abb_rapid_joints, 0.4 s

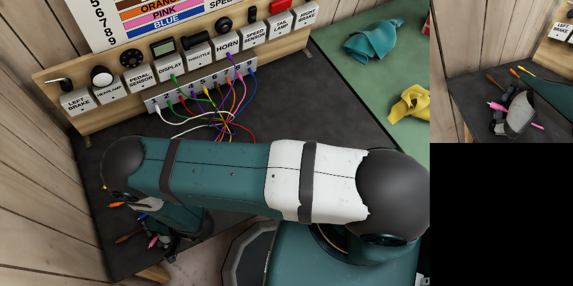R joints -11 94 104 -61 38, 457 113 6, 13 40 -91, 95 -31 0, 13, tips 17 27 106, 17 67 108, 7 43 74. Torso joints 935. Base. Camera 188 181 990, 21 -39 -90, -92 -39 -4
MoveAbsJ [-11.3,93.9,103.8,-61.1,37.7], vmax, fine, tool0;
g_MoveTo 12.7;
Set_thumb [17.4,27.3,106.2];
Set_index [17.2,66.5,108.0];
Set_middle [6.7,43.4,73.9];
Set_torso [935.0];
Set_base [0.0,0.0,0.0];

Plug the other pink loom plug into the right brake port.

MoveAbsJ [-11.5,95.6,101.6,-60.7,37.8], vmax, fine, tool0;
g_MoveTo 11.7;
Set_thumb [17.4,29.3,106.1];
Set_index [17.1,63.8,107.8];
Set_middle [6.7,43.9,73.4];
Set_base [0.2,-0.1,0.0];
